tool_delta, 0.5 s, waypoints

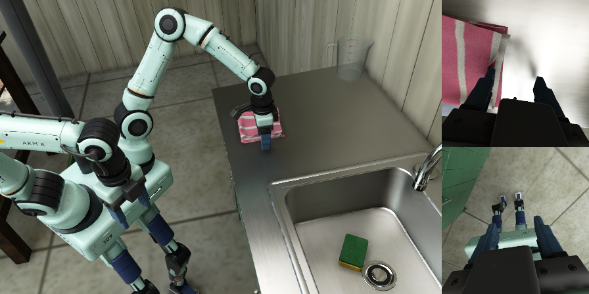R -276 641 498, 0 100 0, -59 0 -81, 59. L 50 798 881, 0 100 0, 8 0 -100, 64. Camera 1733, -8 68 73, 99 12 0

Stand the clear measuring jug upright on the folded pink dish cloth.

R500500500 L531514438500500500525
